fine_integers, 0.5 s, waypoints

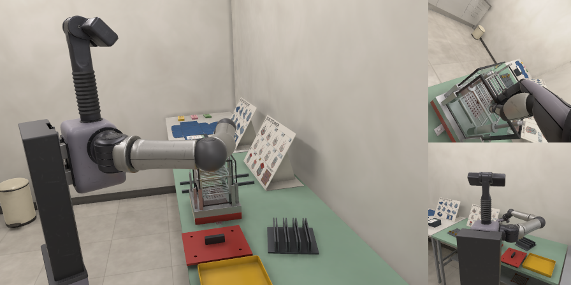R 470 -24 1024, 4 9 -100, 16 98 9, 0, tips 13 33 104, 18 44 106, 4 43 105, -10 40 102. Base. Camera -156 -1134 1503, 47 83 -29, 86 -51 -6
47038,-2390,102440,2539,30966,1412,0,1285,3342,10414,1798,4419,10595,446,4264,10490,-1030,3969,10248,0,0,0

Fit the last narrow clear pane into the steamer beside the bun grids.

47022,-2377,101267,2501,30946,1387,0,1207,7212,7882,1426,1537,8822,392,3257,9887,-888,3289,9883,0,-7,-1
